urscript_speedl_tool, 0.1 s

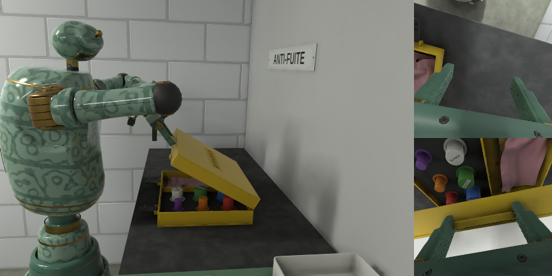R -126 266 1127, 57 82 5, -12 2 99, 80. L -234 323 1424, 0 100 0, -15 0 99, 80. Base. Camera 1328, 1 22 97, 100 -2 0

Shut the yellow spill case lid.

speedl(in_tool([0.054, 0.005, 0.030, -0.01, 0.08, 0.02]), a=5) # right
rq_move(76) # right
speedl(in_tool([0.000, 0.000, 0.000, 0.00, 0.00, 0.00]), a=5) # left
rq_move(69) # left
set_base([0.000, -0.003, 0.00])
